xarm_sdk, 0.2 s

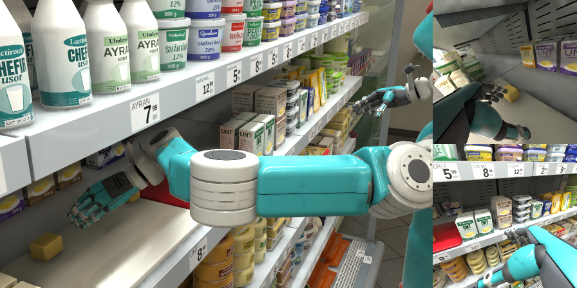R 407 -78 150, 0 82 -57, 100 0 -1, 63, tips 10 -8 81, 14 69 82, 3 70 83, -8 70 80, -19 69 68. L 292 519 69, 44 42 -80, 53 -84 -15, 54, tips 10 1 82, 14 -63 83, 3 -63 83, -9 -63 80, -18 -63 71. Camera -401 533 421, 89 -30 -34, -32 -95 0
right.set_servo_cartesian([406.7, -78.2, 150.2, -178.9, -55.2, 88.9])
right.set_gripper_position(850)
right.move_thumb(9.8, -7.6, 81.3)
right.move_index(13.9, 69.4, 82.1)
right.move_middle(2.6, 69.8, 82.7)
right.move_ring(-8.3, 70.1, 80.3)
right.move_little(-18.6, 68.6, 67.6)
left.set_servo_cartesian([291.9, 518.5, 69.2, -169.1, -35.9, 25.7])
left.set_gripper_position(729)
left.move_thumb(9.9, 1.3, 82.4)
left.move_index(14.1, -63.0, 83.2)
left.move_middle(2.6, -62.9, 82.9)
left.move_ring(-8.6, -62.9, 79.9)
left.move_little(-18.0, -62.7, 70.6)

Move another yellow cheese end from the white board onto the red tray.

right.set_servo_cartesian([406.8, -78.3, 150.2, -178.9, -55.3, 88.9])
left.set_servo_cartesian([266.4, 555.4, 68.1, -170.2, -38.6, 32.9])
left.set_gripper_position(732)
left.move_thumb(9.9, 1.6, 82.4)
left.move_index(14.1, -63.2, 83.2)
left.move_middle(2.6, -63.0, 82.9)
left.move_ring(-8.5, -63.0, 79.9)
left.move_little(-18.2, -63.7, 70.2)
